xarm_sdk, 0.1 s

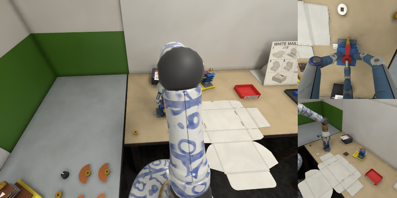R 505 -87 107, -1 0 -100, 60 80 0, 38, tips 0 -27 147, 23 14 146, -23 14 146. Base. Head -15 47. Camera 17 131 691, 66 -17 -73, -26 -97 0
arm.set_servo_cartesian([505.0, -86.9, 106.9, 180.0, -0.4, 142.9])
arm.set_gripper_position(230)
arm.move_thumb(0.0, -27.5, 146.6)
arm.move_index(23.2, 13.8, 146.3)
arm.move_middle(-23.4, 13.7, 146.4)
base.move(0.0, 0.0, 0.0)
head.move(-14.8, 47.1)

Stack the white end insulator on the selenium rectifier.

arm.set_servo_cartesian([505.1, -86.8, 116.7, 180.0, -0.4, 142.9])
arm.set_gripper_position(253)
arm.move_thumb(0.0, -29.5, 146.6)
arm.move_index(25.2, 14.7, 146.3)
arm.move_middle(-25.3, 14.7, 146.4)
